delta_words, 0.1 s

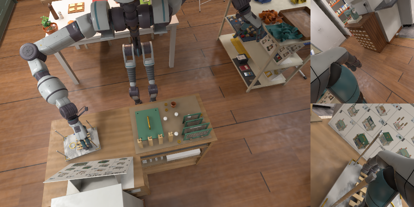R -518 1169 428, -1 100 -3, 36 -3 -93, 96, tips 22 1 153, 34 117 155, 8 117 154. L 573 801 978, 1 100 0, -96 1 27, 119, tips 22 14 152, 30 -130 154, 6 -130 154. Base. Camera 1210, -3 86 52, 100 4 0

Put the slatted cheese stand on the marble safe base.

R left 1 down 1 close 14t500503500i500499500m500499500 L right 0 B500500500
